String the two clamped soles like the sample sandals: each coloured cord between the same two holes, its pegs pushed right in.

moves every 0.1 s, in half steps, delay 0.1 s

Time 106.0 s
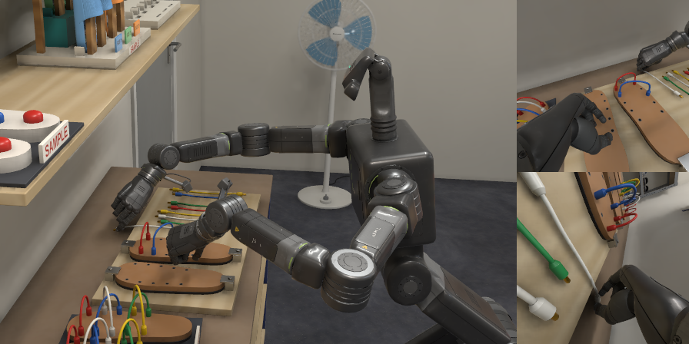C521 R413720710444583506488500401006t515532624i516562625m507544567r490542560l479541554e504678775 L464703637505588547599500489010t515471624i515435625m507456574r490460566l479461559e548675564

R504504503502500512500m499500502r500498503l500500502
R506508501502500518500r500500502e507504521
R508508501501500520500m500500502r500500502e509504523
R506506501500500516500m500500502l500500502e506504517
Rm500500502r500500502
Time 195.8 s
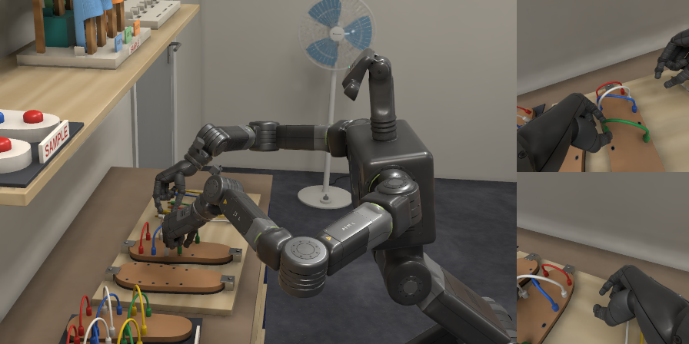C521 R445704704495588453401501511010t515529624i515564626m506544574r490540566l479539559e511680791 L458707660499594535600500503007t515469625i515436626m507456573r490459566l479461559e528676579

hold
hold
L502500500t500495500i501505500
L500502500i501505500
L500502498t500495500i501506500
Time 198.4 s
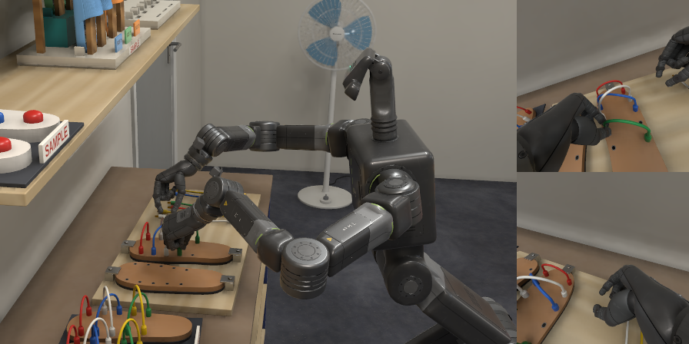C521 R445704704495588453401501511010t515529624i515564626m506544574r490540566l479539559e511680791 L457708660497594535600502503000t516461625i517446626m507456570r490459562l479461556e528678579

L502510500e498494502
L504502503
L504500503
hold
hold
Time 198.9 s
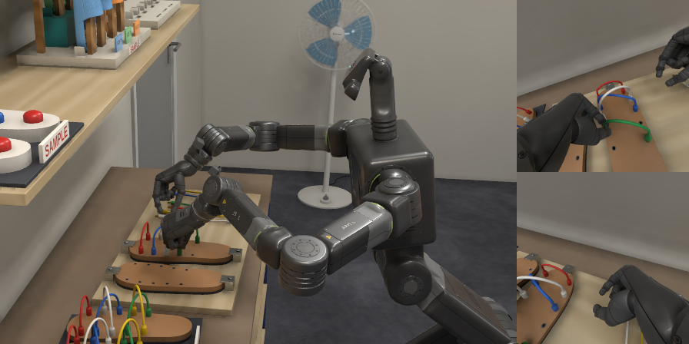C521 R445704704495588453401501511010t515529624i515564626m506544574r490540566l479539559e511680791 L457708660499594534600500503000t516461626i517446626m507456570r490459562l479461556e528676579

Ll500499500
Lt500494497i501506498m500500501r500500501
Lt499503498i499497499m500500503r500500502l500500502
Lt499509499i498491499m500500504
Lt499509499i498490499r500500502
Li499491500r500500502l500500502
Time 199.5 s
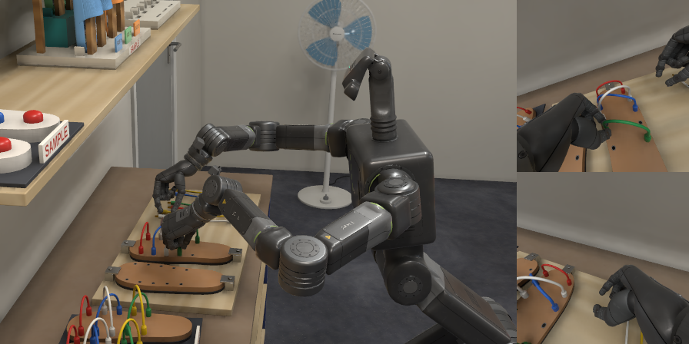C521 R445704704495588453401501511010t515529624i515564626m506544574r490540566l479539559e511680791 L457708660499594534600500503000t515464624i516443625m507456573r490459564l479461558e528676579

Lt500503500i499496500
hold
hold
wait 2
R501496504505492505500 L503478496
R501492508513482510500 L505458491i500498501
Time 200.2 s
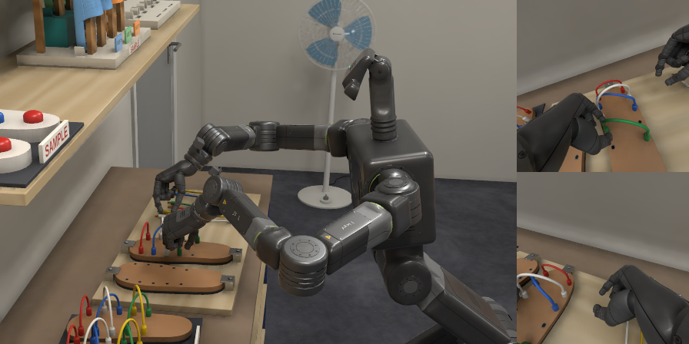C521 R445704704495588453401501511010t515529624i515564626m506544574r490540566l479539559e511680791 L458708660499594534600500503010t515471624i515436625m507456574r490459566l479461560e528676579

R500488514516476514500 L517452478502502500500
R500488516518474517500 L533462464504506501500i500500501
R500490514520472517500 L554482447508508501500i500501499
R500490514520472517500 L569500437512510500500
R500490516520472517500 L578514428512512498500
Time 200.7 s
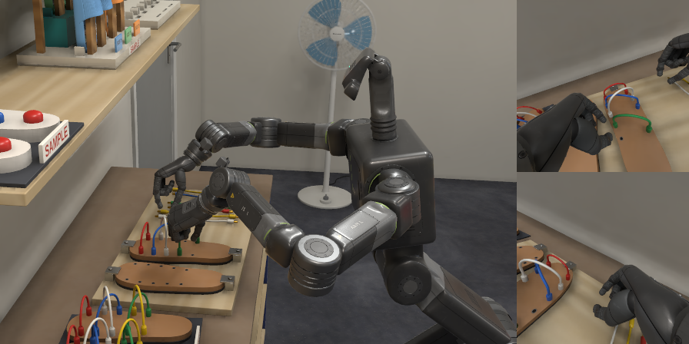C521 R445702707493593465401489490010t515529624i515564626m506544574r490540566l479539559e513677793 L464700653499593537600501500010t515471624i515435626m507456574r490459566l479461560e535673572

R502488516520472517500 L576514430512512500500
R500488516520472517500 L569512439510512499500
R500490516520472517500 L555508453508510499500
R500492518520472517500 L532504472506506499500
R500492516520472515500
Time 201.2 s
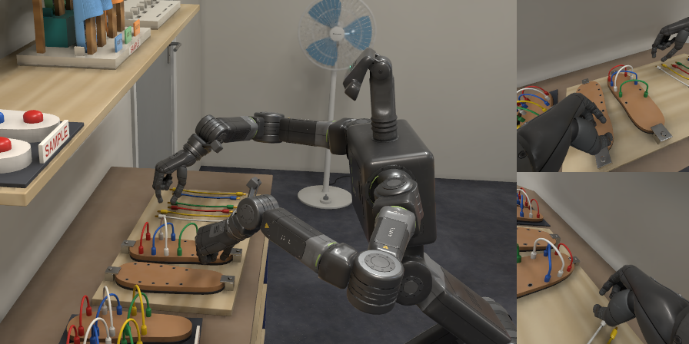C521 R444700712485597480410479462010t515529624i515564626m506544574r490540566l479539559e514675797 L482703636504589546600501490010t515471624i515436625m507456574r490459566l479461560e562672559

R500490516520472515500
R502492518518472517500
R502494518518472517500
R504498519520472517500e508488513
R501506520520470517500
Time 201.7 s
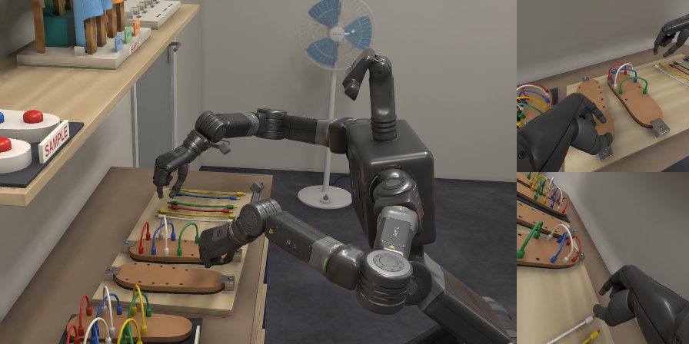C521 R444698716475597493426476437010t515529624i515564626m506544574r490540566l479539559e516672800 L483703635505588547599500489010t515471624i515436625m507456574r490459566l479461560e564672558

R501516520520470517500
R501520522520472517500
R501520522520472517500
R501518520520472517500
R501520522520472517500
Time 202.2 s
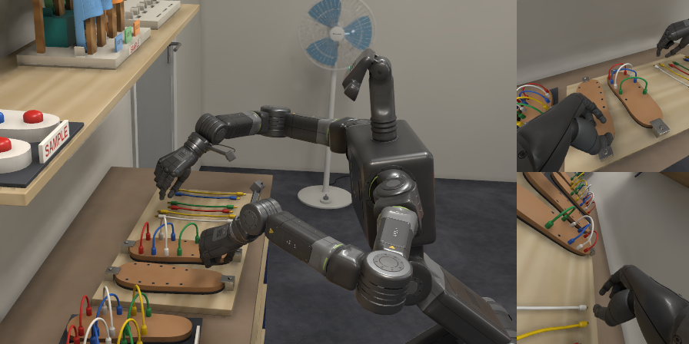C521 R443702722461592502449481416010t515529624i515564626m506544574r490540566l479539559e519672803 L483703635505588547599500489010t515471624i515436625m507456574r490459566l479461560e564672558

R501520522518472517500
R501520522520472517500
R501520522520472517500
R501520520520472515500
R501516520516476514500
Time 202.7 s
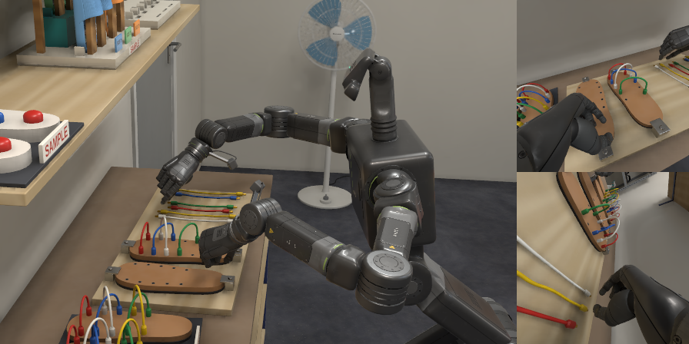C521 R442707727447584507475492404010t515529624i515564626m506544574r490540566l479539559e523673807 L483703635505588547599500489010t515471624i515436625m507456574r490459566l479461560e564672558

R502512518515480512500
R503508510509488507500
hold
hold
hold
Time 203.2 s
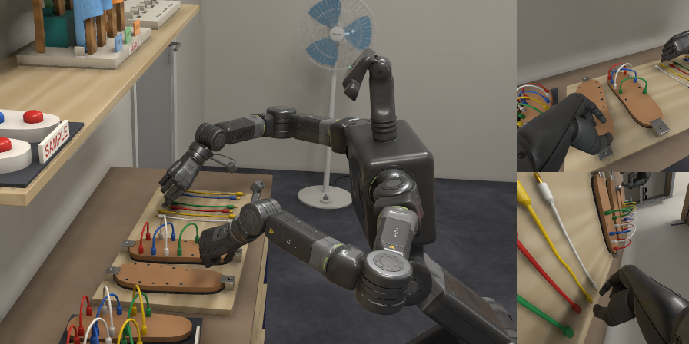C521 R442711731439579507489501401010t515529624i515564626m506544574r490540566l479539559e524674808 L483703635505588547599500489010t515471624i515436625m507456574r490459566l479461560e564672558

R500514500t500502500i500497500
R498530502498498500500t501508498i501491498m500500498r500500499l500500499
R498534502t500502499i500497499m500499500r501500500l500500501
R500524502t500500501i500501500r501500500e500504500
R502512500t499497501m500500501r500500501
hold
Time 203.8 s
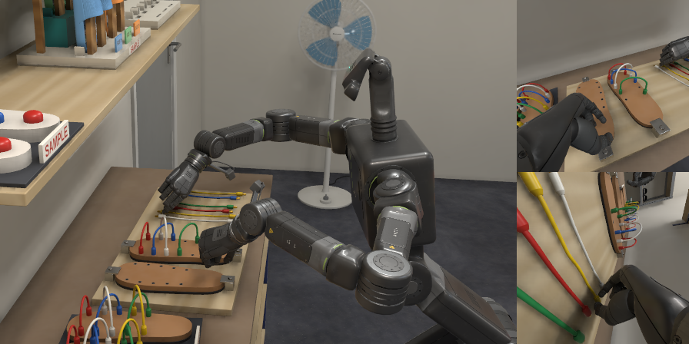C521 R441717731439579506490500400004t515533624i516560625m506543574r491540566l478539560e525676808 L483703635505588547599500489010t515471624i515436625m507456574r490459566l479461560e564672558

Rt500499500
hold
Rt500503500i500499500
Rt500505500i500497500
hold
Rt500505500i500496500
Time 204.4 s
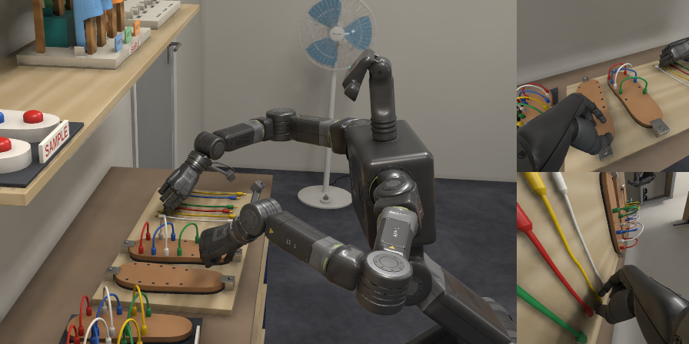C521 R442717731439579506490500400003t515534624i516560625m506544574r490540566l478539560e525676808 L483703635505588547599500489010t515471624i515436625m507456574r490459566l479461560e564672558

Rt500499500i500495500
Rt501503499i501496499r500500499l500500499
Rt501508497i501492497m500500497r500500497l501500498
Rt502513496i502489496l501500497
Rm500500497r500500497
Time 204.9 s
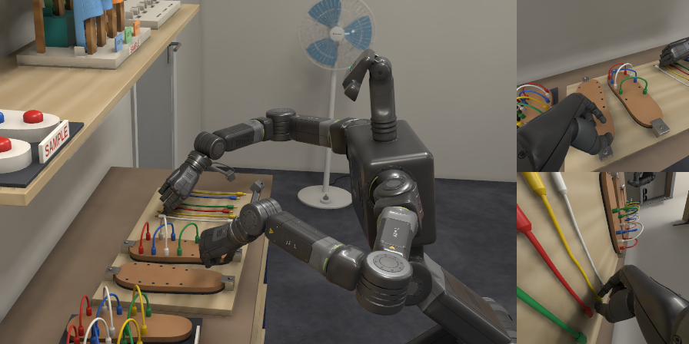C521 R441717731439579506490500400000t515536624i516559625m506544573r490540565l479539559e524676808 L483703635505588547599500489010t515471624i515436625m507456574r490459566l479461560e564673558

Ri502489496m500500497r500500497l501500497
Rm500500497r500500497
Rt502510497m500500497r500500497l500500498
Rm500500497r500500497l500500498
hold
R500500502m500500497r500501497l500501498
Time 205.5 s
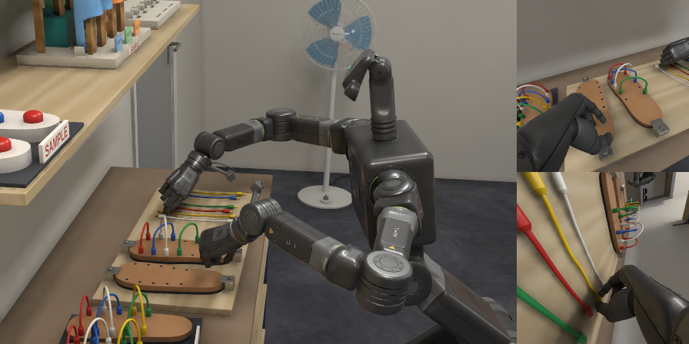C521 R441717731439579506490500400000t515537624i516558625m506544568r490540559l479539554e525676808 L483703635505588547599500489010t515471624i515436625m507456574r490459566l479461560e564672558

R485496504500500498500
R467494506m500500497l500501498
R445492507501500496500
R435492505501500496500t501507498i501493498m500501498r499501499l500501499
R432492507501500496500t501504499i501496499r499502500
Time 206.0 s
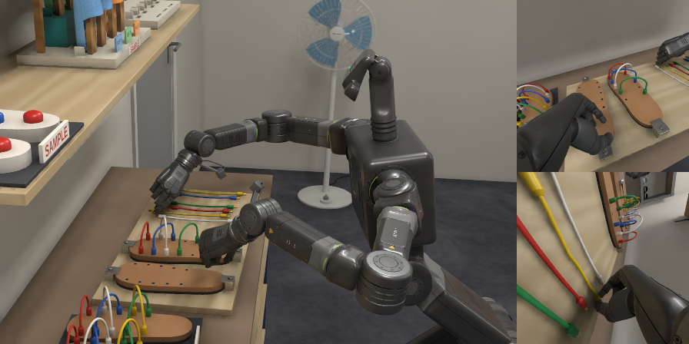C521 R433717732441581506490500400000t515537624i516558625m506544564r490541557l478541552e521676805 L483703635505588547599500489010t515471624i515436625m507456574r490459566l479461560e564673558

R434496507499502496500i501495499m500500501l500500501
R441502506499502496500m500499502r500501502
R451510505i500495498m500499503r500500502l501499502
R465514503
R479514503500500500500
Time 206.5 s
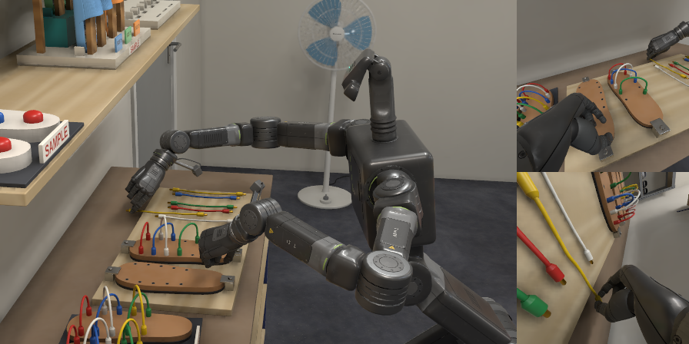C521 R418718733444583506490500401000t515536624i516559625m506544566r490542559l478541553e512678793 L483703635505588547599500489010t515471624i515436625m507456574r490459566l479461560e564672558

R490508503
hold
hold
hold
Rt500502499i500498499
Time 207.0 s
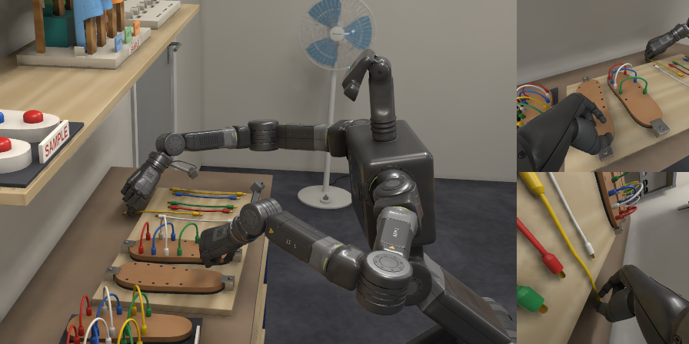C521 R415720734444583506490500401000t515536624i516558625m506544566r490542559l479540554e511679790 L483703635505588547599500489010t515471624i515436625m507456574r490459566l479461560e564672558

Rt501500500i500499500
Rt500499500i500501500
Rt500498500i500502500
Rt500498500i500503500
Rt500498500
